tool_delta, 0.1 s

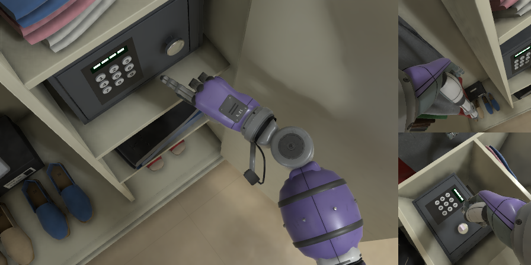R -9 741 311, -43 67 60, -70 -67 25, 0, tips 33 78 95, 28 107 124, 5 40 64, -10 37 59. L -308 558 129, 0 100 0, 61 0 -80, 96, tips 15 12 123, 21 -106 124, 4 -106 125, -13 -107 122. Camera 1620, 0 96 29, 100 0 0

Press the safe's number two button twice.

R520512534488497494500t501500500i501505497m500500500r500500500 L500500500
